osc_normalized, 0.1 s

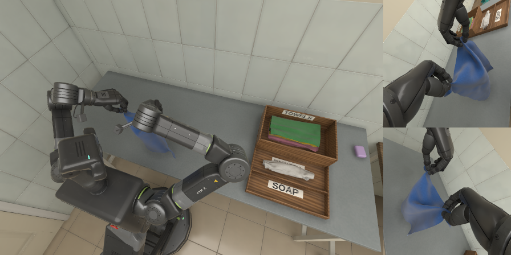R 324 -81 399, 18 0 -98, 74 66 13, 3, tips 17 40 123, 21 58 125, 4 57 125, -13 52 122, -28 55 109. L 324 72 397, 17 0 -98, -69 71 -12, 0, tips 13 -45 122, 22 -56 126, 4 -52 124, -12 -49 122, -28 -51 109. Base. Camera -16 -426 1010, 48 24 -84, 34 -94 -7

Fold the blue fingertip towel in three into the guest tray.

[-0.034, 0.001, -0.019, 0.000, 0.000, 0.000, 1.00, 0.000, 0.000, 0.000, 0.000, 0.000, 0.000, 0.000, 0.000, 0.000, 0.000, 0.000, 0.000, 0.000, 0.000, 0.000, -0.031, 0.003, -0.020, 0.000, 0.000, 0.000, 1.00, 0.000, 0.000, 0.000, 0.000, 0.000, 0.000, 0.000, 0.000, 0.000, 0.000, 0.000, 0.000, 0.000, 0.000, 0.000, 0.000, 0.000, 0.000]
